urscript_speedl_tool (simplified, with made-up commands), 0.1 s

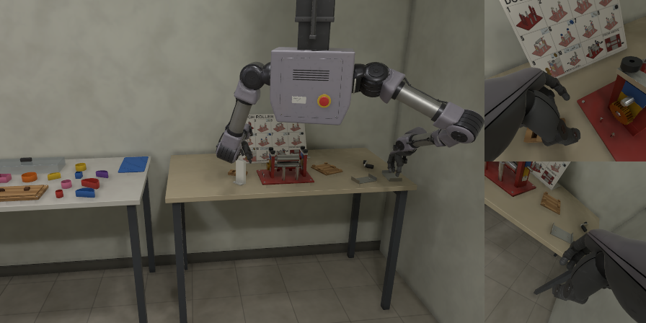R 703 665 1710, 0 100 0, -12 0 99, 36, tips 15 21 125, 23 72 126, 5 72 125, -11 40 66, -27 38 59. L 42 719 2042, 39 92 -4, 0 -5 -100, 34, tips 15 -12 125, 23 -80 125, 5 -43 74, -11 -40 66, -27 -38 59. Base. Camera 822, 0 34 94, 100 0 0

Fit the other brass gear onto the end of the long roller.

right: speedl(in_tool([0.000, 0.000, 0.000, 0.00, 0.00, 0.00]), a=5)
right: rq_move(160)
right: set_thumb([0.000, 0.000, 0.000])
right: set_index([0.000, 0.000, 0.000])
right: set_middle([0.000, 0.000, 0.000])
right: set_ring([0.000, 0.000, 0.000])
right: set_little([0.000, 0.000, 0.000])
left: speedl(in_tool([-0.126, -0.026, 0.021, -0.06, 0.07, 0.25]), a=5)
left: rq_move(163)
left: set_thumb([0.000, 0.000, 0.000])
left: set_index([0.000, 0.000, 0.000])
left: set_middle([0.000, 0.000, 0.000])
left: set_ring([0.000, 0.000, 0.000])
left: set_little([0.000, 0.000, 0.000])
set_base([0.000, 0.000, 0.00])
